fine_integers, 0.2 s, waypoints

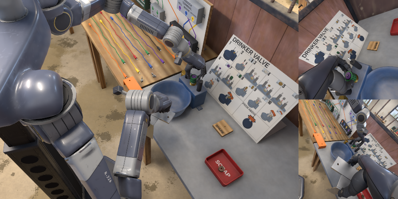R 364 -65 233, 0 0 -100, 71 71 0, 83, tips 15 -2 125, 24 96 126, 6 96 126, -10 43 56, -22 42 51. L 614 148 151, 0 0 -100, -94 35 0, 24, tips 14 -26 124, 24 -64 125, 6 -66 126, -10 -43 56, -22 -42 51. Base. Camera 215 -581 978, 15 61 -78, 97 -25 -1
36444,-6519,23299,-12035,-28992,-36,8278,1531,-199,12494,2379,9571,12567,588,9586,12560,-982,4336,5568,-2196,4187,5114,61399,14824,15057,-17876,25818,59,2399,1441,-2609,12419,2367,-6426,12531,579,-6589,12552,-1044,-4313,5564,-2205,-4213,5074,0,0,0

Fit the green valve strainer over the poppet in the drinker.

36447,-6509,23349,-12035,-28990,-38,6813,1651,3701,12295,2263,7565,12668,566,7682,12434,-991,4360,5544,-2127,4107,5097,61496,14669,15083,-17875,25816,67,915,1602,-3735,12156,2277,-5777,12359,650,-6008,12386,-1067,-4346,5543,-2165,-4208,5070,-3,2,2
